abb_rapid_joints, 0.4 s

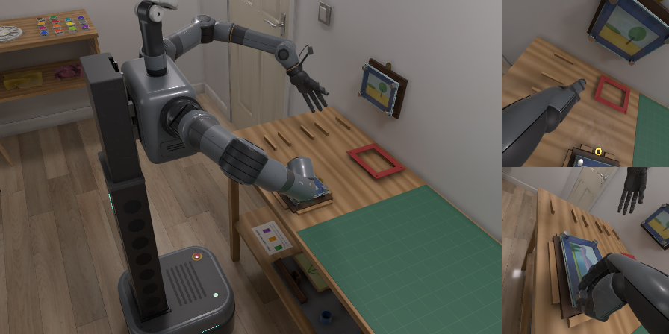R joints 38 106 -79 120 -44 18 111, 408 -280 858, 0 0 -100, 64 77 0, 11, tips 16 32 123, 25 61 124, 6 58 124, -13 42 57. L joints 83 55 -82 82 -72 46 -84, 626 -20 1029, -9 -86 -50, -65 -33 68, 27, tips 58 -103 74, 33 -140 101, 6 -153 101, -22 -144 97. Torso joints 644. Base. Camera -223 -1243 1867, 34 71 -61, 91 -43 0
T_ROB_R: MoveAbsJ [38.4,106.2,-79.4,119.9,-44.4,18.3,110.8], vmax, fine, tool0;
T_ROB_R: g_MoveTo 11.0;
T_ROB_R: Set_thumb [16.1,32.0,123.5];
T_ROB_R: Set_index [24.8,61.2,124.3];
T_ROB_R: Set_middle [5.6,57.7,124.5];
T_ROB_R: Set_ring [-13.5,42.1,56.8];
T_ROB_L: MoveAbsJ [83.0,55.3,-81.9,82.4,-72.4,46.3,-83.9], vmax, fine, tool0;
T_ROB_L: g_MoveTo 26.7;
T_ROB_L: Set_thumb [58.1,-103.1,74.2];
T_ROB_L: Set_index [32.9,-139.5,100.6];
T_ROB_L: Set_middle [5.6,-153.0,101.3];
T_ROB_L: Set_ring [-21.9,-144.1,97.1];
Set_torso [643.6];
Set_base [0.0,0.0,0.0];

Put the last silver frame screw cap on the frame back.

T_ROB_R: MoveAbsJ [38.0,104.3,-77.9,117.0,-40.7,24.9,100.5], vmax, fine, tool0;
T_ROB_R: g_MoveTo 15.4;
T_ROB_R: Set_thumb [16.1,28.9,123.7];
T_ROB_R: Set_index [24.9,63.9,124.2];
T_ROB_R: Set_middle [5.6,60.6,124.7];
T_ROB_R: Set_ring [-13.5,41.1,56.8];
T_ROB_L: MoveAbsJ [83.0,55.2,-81.9,82.3,-72.4,46.3,-83.9], vmax, fine, tool0;
T_ROB_L: g_MoveTo 26.2;
T_ROB_L: Set_thumb [58.0,-103.1,74.2];
T_ROB_L: Set_index [33.8,-142.3,96.9];
T_ROB_L: Set_middle [5.6,-152.2,102.1];
T_ROB_L: Set_ring [-21.7,-144.2,97.0];
